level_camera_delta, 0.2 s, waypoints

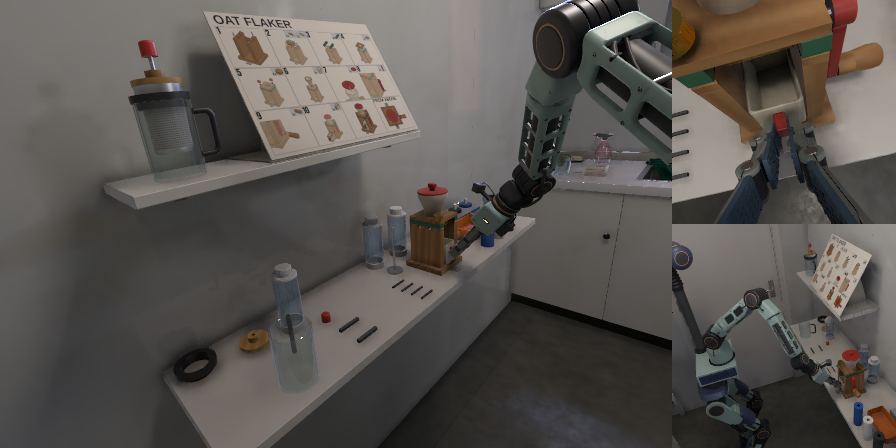R 299 416 870, -43 77 46, 73 -1 69, 11. Base. Camera 480, -4 33 94, 99 11 0

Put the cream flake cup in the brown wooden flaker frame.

R499501502501501501489 B500500500
